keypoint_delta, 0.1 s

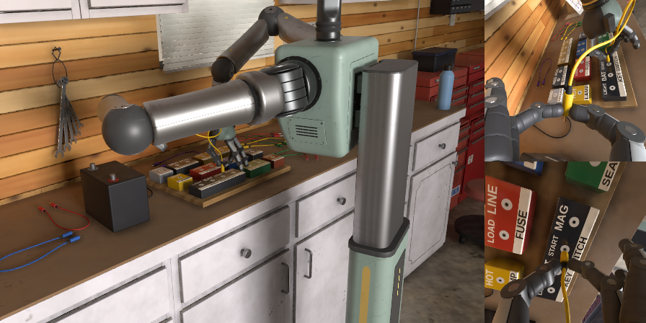R -78 551 1551, 0 100 -1, 93 0 -37, 6, tips 0 -14 145, 23 77 146, 0 10 146, -23 77 146. L -268 423 1425, 28 46 84, 69 52 -51, 5, tips 0 13 128, 23 -86 142, 0 -9 130, -23 -87 141. Base. Camera 658, -1 33 94, 100 2 0

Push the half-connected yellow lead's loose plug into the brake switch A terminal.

R501505499504499498493499502t500511496i500500500m500484492r500500500 L500500500496497502503503497t500493496i500497498m500514491r500500500 B500500500
